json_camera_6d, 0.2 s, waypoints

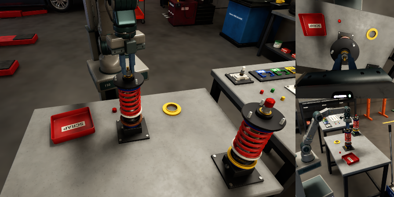R -68 -97 638, 0 79 62, 89 -28 36, 18. Base. Camera 618, 0 -79 -62
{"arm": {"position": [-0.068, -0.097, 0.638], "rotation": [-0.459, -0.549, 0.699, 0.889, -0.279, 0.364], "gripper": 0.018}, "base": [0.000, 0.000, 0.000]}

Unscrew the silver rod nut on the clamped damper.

{"arm": {"position": [-0.068, -0.098, 0.639], "rotation": [-0.846, -0.336, 0.414, 0.533, -0.521, 0.667], "gripper": 0.000}, "base": [0.000, 0.000, 0.000]}
